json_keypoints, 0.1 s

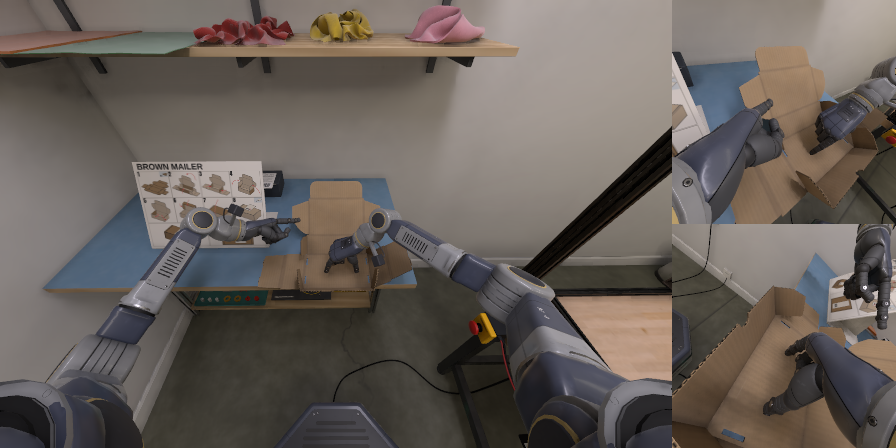R 522 -18 816, 0 0 -100, -1 100 0, 57, tips 15 -2 126, 15 97 126, 6 44 65, -10 41 58, -22 41 53. L 537 144 920, -28 -67 -69, -95 30 9, 0, tips 26 -84 87, 27 -144 97, 6 -40 63, -10 -38 59, -21 -38 55. Base. Head 0 45. Camera 112 1 1439, 71 0 -71, 0 -100 0
{"right": {"points": [522.1, -17.7, 936.0, 522.7, -56.7, 816.1, 522.1, 20.5, 815.9], "thumb": [15.1, -1.6, 125.7], "index": [14.7, 96.7, 126.2], "middle": [6.3, 44.5, 64.5], "ring": [-10.2, 41.5, 57.8], "little": [-21.5, 40.8, 52.6]}, "left": {"points": [570.5, 224.5, 1001.9, 527.4, 147.0, 920.4, 546.4, 140.9, 918.6], "thumb": [26.1, -83.8, 87.1], "index": [27.0, -143.8, 96.8], "middle": [5.6, -40.2, 63.5], "ring": [-9.8, -37.9, 59.0], "little": [-21.2, -38.1, 54.7]}, "base": [0.0, 0.0, 0.000], "head": [-0.002, 0.786]}

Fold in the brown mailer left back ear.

{"right": {"points": [521.7, -21.1, 923.4, 521.7, -53.0, 803.6, 521.2, 9.3, 803.2], "thumb": [15.1, 5.4, 125.6], "index": [15.2, 88.7, 127.2], "middle": [6.3, 45.0, 64.6], "ring": [-10.5, 41.8, 57.6], "little": [-21.1, 40.6, 52.7]}, "left": {"points": [564.4, 226.2, 991.7, 528.0, 135.5, 921.3, 547.4, 131.0, 919.8], "thumb": [26.2, -83.3, 87.5], "index": [27.4, -146.2, 93.3], "middle": [5.5, -40.6, 63.9], "ring": [-10.0, -38.4, 59.1], "little": [-20.9, -38.0, 54.8]}, "base": [-0.2, 0.0, 0.000], "head": [-0.004, 0.786]}
